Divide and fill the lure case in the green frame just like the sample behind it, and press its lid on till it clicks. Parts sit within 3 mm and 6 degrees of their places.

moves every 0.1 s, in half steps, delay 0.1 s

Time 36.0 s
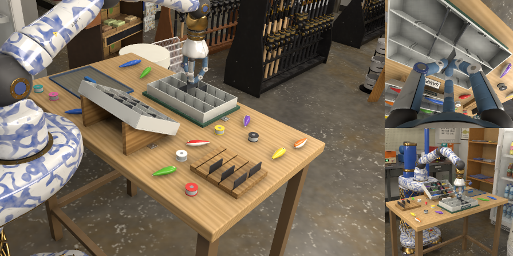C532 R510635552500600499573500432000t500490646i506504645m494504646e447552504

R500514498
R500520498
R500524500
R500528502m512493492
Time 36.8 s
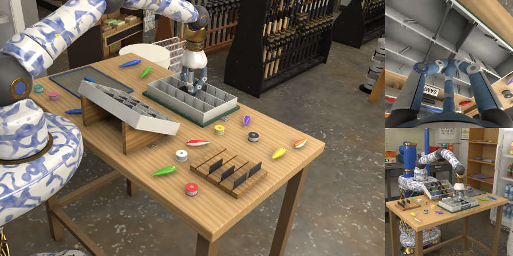C532 R509644551500600499573499432000t500490646i505504645m494504646e448556505

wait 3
R500500502t500505497i494496496m506496496
R500502502t500501500i499500500m501500500
Rt500499500i501500500m499500500
R500500500t500498500i502500500m499500500
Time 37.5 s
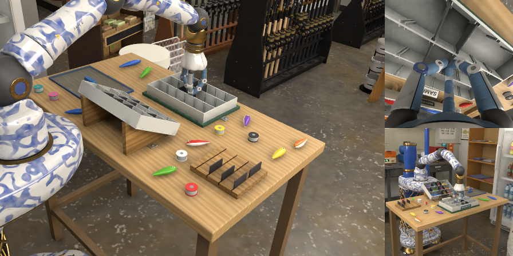C532 R509645552500600499573499432002t500489647i506505646m493505647e448556505

R500496500t500498499i502500499m498500499
R500488500t500497499i502501499m498501499
R500466498t500492500i509504500m490505500
R501448490i510505501m490505501
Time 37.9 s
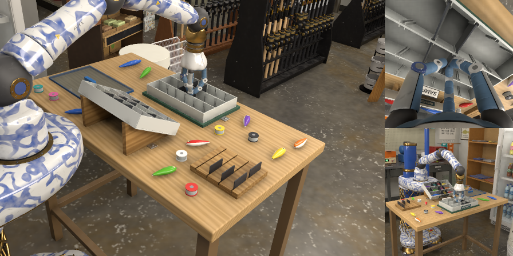C532 R510642552500600499573499432010t500485646i510506645m490506646e448555505

R508444459
R513454423i504502501
R516472395
R520488384
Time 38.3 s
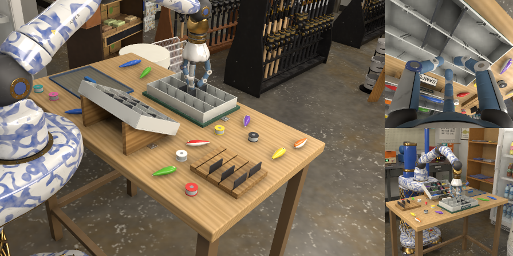C532 R511633541500600500573500432025t500480646i517510646m482510647e446543498

R521498380
R521498380
R521498378498498500500
R521500378
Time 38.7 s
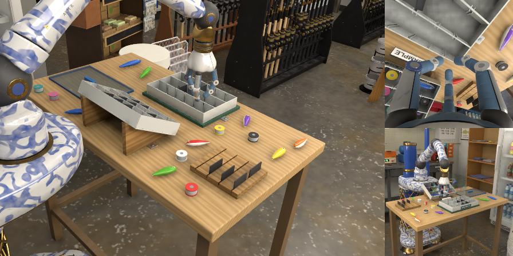C532 R515632515500600500573500432025t500480646i517510646m482510647e447533487

R521500380
R521500380500500500500
R521500378
R521498378
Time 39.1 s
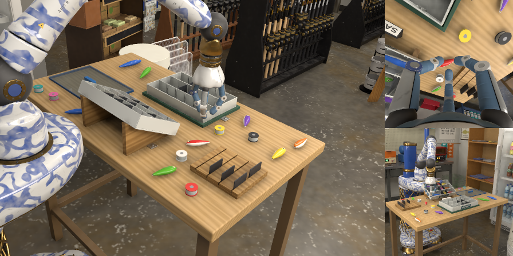C532 R520632486500600500574500432025t500480646i517510646m482510647e450528476

R521498380
R520500382500498500500
R519500390
R515500403
